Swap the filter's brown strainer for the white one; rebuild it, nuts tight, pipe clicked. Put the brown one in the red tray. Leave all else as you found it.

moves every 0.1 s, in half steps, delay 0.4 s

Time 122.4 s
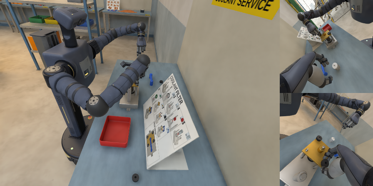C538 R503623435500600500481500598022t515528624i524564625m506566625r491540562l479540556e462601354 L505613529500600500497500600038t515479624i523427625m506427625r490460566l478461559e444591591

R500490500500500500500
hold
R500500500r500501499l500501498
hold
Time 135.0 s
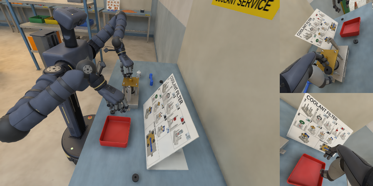C538 R480613363500600500598500480040t515519624i524575625m506574625r490540566l479539560e399599321 L482623457500600500432500573038t515480624i524427625m506427625r490460566l479461559e466550552

L466500531e473504533
L451498510i500506500e480488508
L445498482i500506500e496474479
L449500460i501502500e510464453
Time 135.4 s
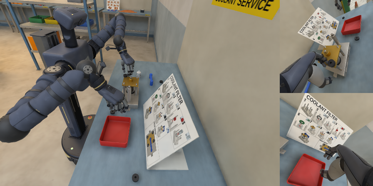C538 R480613363500600500598500480040t515519624i524575625m506574625r490540566l479539560e399599321 L483623466500600500431500573040t515480624i524422625m506427625r490460566l479461559e461555563

L473502451i501500500e517464441
L496502448i500498500e523472441
L521504456m501492502e525490455
L542504472i500498500m501490503e523504475
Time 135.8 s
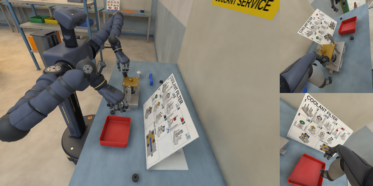C538 R480613364500600500598500480040t515519624i524575625m506574625r490540566l479539560e399599321 L474622466501600500431501573036t515480624i523429625m506429625r490460566l479461559e459553563

R503500500 L554504494m500488503
L554504514m499492502
L538500533m499499500
L521498544m500503499
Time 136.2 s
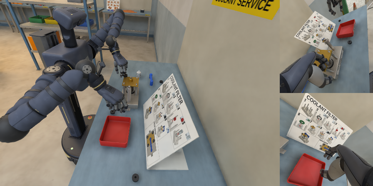C538 R479613363500600500598500480040t515519624i524575625m506574625r490540566l479539560e399599321 L473622456501600500432500573035t515479624i523427625m507433623r490460566l479461559e463547552

L501500547m500505499
L484500544i500502500
L467500530i500504500e473502530
L452500511
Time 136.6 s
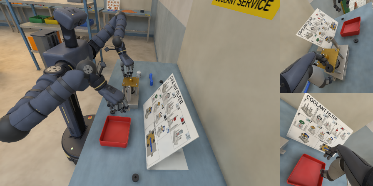C538 R480613363500600500598500480040t515519624i524575625m506574625r490540566l479539560e399599321 L483622460500600500432500573041t515480624i524426625m506422626r490460566l479461559e465551555

L446498483i501502500
L455500460i501500500
L476500451i500499500
L494502449m501495502
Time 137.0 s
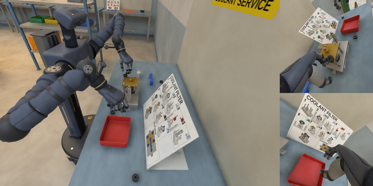C538 R480613363500600500598500480040t515519624i524575625m506574625r490540566l479539560e399599321 L479622468500600500432500573038t515480624i523428625m506427625r490460566l479461559e460555565

L521504459m501492502e521486453
L544504473m500491503e520500475
L555504493e517514497
L551504508499504501500t500496500i500504500m499499500e513524516
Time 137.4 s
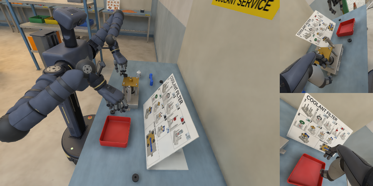C538 R479612363500600500598500480040t515519624i524575625m506574625r490540566l479539560e399599321 L471622461501600500432500573035t515480624i524428625m506433623r490460566l479461559e461549557

L531502508499534501500i500505500m500502499e514540534
L508500503500564500500t500496500i500505500e527568544
L503500500499556499500t500497501i500505500e528570537
L503500500499526499500t500497500i500505500
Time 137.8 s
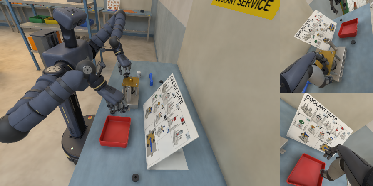C538 R480613363500600500598500480040t515519624i524575625m506574625r490540566l479539560e399599321 L480623456500600500432500573039t515479624i524427625m506424626r490460566l479461559e465548551

Lt500496500i500505500
Lt500497499i500502499m500502499
L499500501500480500500t501493498i499503498m500504499r500499498l500500499
L501500501500448500500t502490497i499504498m500505499r500500497l501500497
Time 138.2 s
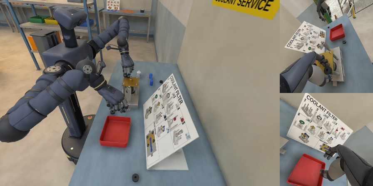C538 R480613363500600500598500480040t515519624i524575625m506574625r490540566l479539560e399599321 L483623457500600500461500592030t515475625i524434626m507426625r490460566l479461559e469560558

L500500500500426500500i499505499r500500497
L499498499500414500500t501491498i499507498m500503499r500500497l501499497
L500498497500408500500t501490498i499509498r500500497e484428414
L501500499500402500500t501489497i499510497m499502499r500500497l500500498
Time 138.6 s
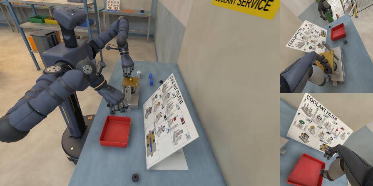C538 R480613363500600500598500480040t515519624i524575625m506574625r490540566l479539560e399599321 L482623457500600500452500588027t515473624i524434625m507429624r490459565l478461559e469560558

L501500499501394501500t502486497m499502500r500500497l500500498e480434378
L501498499503388500500i498509498l500500498
L501498499501388499500t502485496i498510498m500502500r500499497l500499498
L501500499500388500500l500499498e482480391
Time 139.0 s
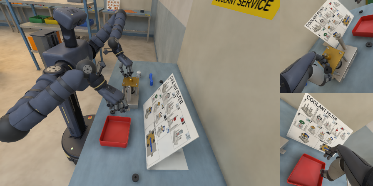C538 R480613363500600500598500480040t515519624i524575625m506574625r490540566l479539560e399599321 L482623457500600500409500541024t515472624i524435625m507432623r490460561l479460555e466546545

L501500501501388501500t503485496m500502499
L501500501501388501500r499499499l500499499
L500500500501388501500t504485496e516520436
L500500500500390503500i498510497r500498499e538538462
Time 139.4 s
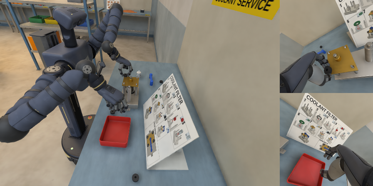C538 R479613363500600500598500480040t515519624i524575625m506574625r490540566l479539560e399599321 L482622457500600499408500461023t514472624i524435626m506433624r490459558l479460552e462535520

L499502501500390503500e508518458
L499498501500414503500e467488451
L499484499500458500500
L499478501
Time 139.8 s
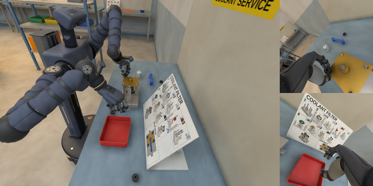C538 R480613363500600500598500480040t515519624i524575625m506574625r490540566l479539560e399599321 L482622457501600500468500405022t514471624i524435626m506434623r490458556l478458551e461536502

L500480503t502488497i499509497m500501500
L501486501t502491498i499508498m500499501
hold
hold
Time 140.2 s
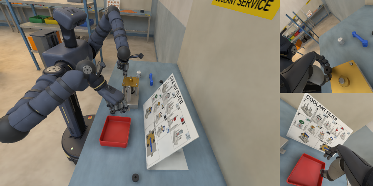C538 R479613363500600500598500480040t515519624i524575625m506574625r490540566l479539560e399599321 L482620456501600500517500401022t515471624i524435626m506434623r490457556l478458551e459536495

Lt502489497i498510497m500503499
hold
hold
hold
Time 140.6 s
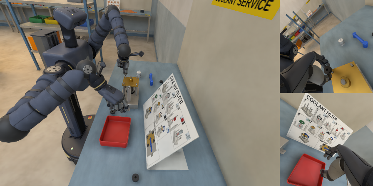C538 R480613363500600500598500480040t515519624i524575625m506574625r490540566l479539560e399599321 L482618457500600500517500401023t515471624i524434626m506432624r490457556l478458551e459535496

L501502501
hold
hold
L500500500
hold
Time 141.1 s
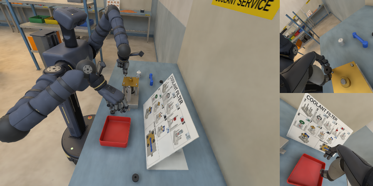C538 R480613363500600500598500480040t515519624i524575625m506574625r490540566l479539560e399599321 L482618457500600500517500401023t515471624i524434626m506433624r490457556l478458551e459535496

L500496500500502500500t503487497i499511497m500503499
L503480500500514500500t503485496i499512497m500504499e507500513
L508466500500528500500e516504527
L521464499500536500500t502485496e520510528
L533470499500538500500e516508521
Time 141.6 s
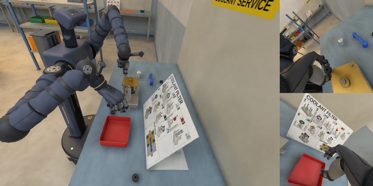C538 R480613363500600500598500480040t515519624i524575625m506574625r490540566l479539560e399599321 L483618457500600500516500401023t515471624i524435626m506433624r490457556l478458551e459535496

L541482496500536500500t502484496i497513496
L545492494500536500500t503485496i497512496
L547500496500538500500
L548504497500538497500t503484495
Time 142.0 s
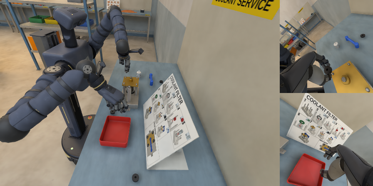C538 R480613363500600500598500480040t515519624i524575625m506574625r490540566l479539560e399599321 L486612456500600500495500400022t515471624i525435626m506434624r490457556l478458551e462536501

L548506500500538497500t503481494i498514496m500505498
L547508501500538500500t503479494m500506498
L545512503500536500500t503478493i498515495e523518525
L544516504499536499500
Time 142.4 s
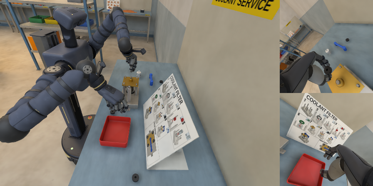C538 R480613363500600500598500480040t515519624i524575625m506574625r490540566l479539560e399599321 L496610455499600500467500406022t515471624i524435626m505434624r490457556l478458551e465538504

L542518508499538499500t503479493i497516495
L538522513500538500500t503481494i497514495
L533528516500536500500t503479493i497516495
R501500504 L528532520499536499500e527532552
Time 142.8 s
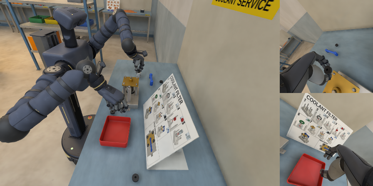C538 R480613363500600500598500480040t515519624i524575625m506574625r490540566l479539560e399599321 L506612456499600500442500418021t515471624i524435626m505434624r490457556l478458551e469541508

R504498527 L521534524499538499500t503486496i498512496m501503499e525534559
R509496557 L514536528499538499500
R513494583e582492511 L504536533500536500500t503485496i498513496m500504499
R516494603e606486521 L497534534500536500500t502485496m500503499
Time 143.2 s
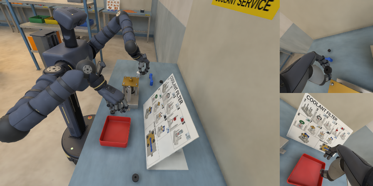C538 R480613363500600500598500480040t515519624i524575625m506574625r490540566l479539560e399599321 L514618458499600500422500438021t515471624i524435626m505434624r490457556l478458551e473545515

R517494610e620480535 L492530534499538499500
R516494612e622476548 L486530537499538499500i498512497
R516494612e606458552 L480528537500536500500
R516494612e591436559 L479526535500536500500
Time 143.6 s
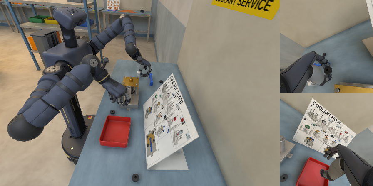C538 R482612377500600500598500480040t515519624i524575625m506574625r490540566l479539560e410598322 L516626464499600500407500462022t515472624i524435626m506434624r490457556l478458551e477551528

R516494612e576420565 L476524535500536500500
R516496612e566416575 L476522535500538500500
R517498610e566434583 L475520534500538500500
R516502609e562446590 L472520534500536500500
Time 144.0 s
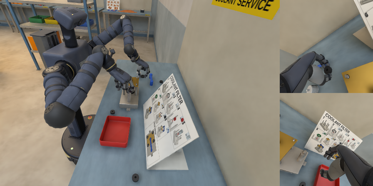C538 R486611401500600500598500480040t515519624i524575625m506574625r490540566l479539560e435592332 L513632472500600500400500490022t515472624i524435626m506434624r490457556l478458551e475555543

R516508606e554452590 L470520533500536500500
R514514596e548468588 L470518533499538501500e467558575
R510522575 L467516533499538501500e462560572
R507532549 L467516533500536500500e458560565
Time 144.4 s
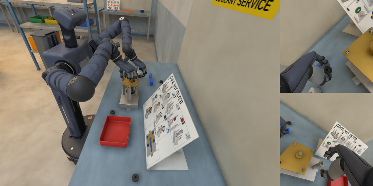C538 R489610425500600499598500480040t515519624i524575625m506574625r490540566l479539560e452575349 L508637480500600500402500519022t515472624i524435626m506434624r490457556l478458551e470561558

R503540523 L466514528500538500500e455560559
R501544504 L466514528500538500500
R499538499 L465514530500538500500
R499528499t500504500i500496500m500497500 L465514530500538500500e448552541
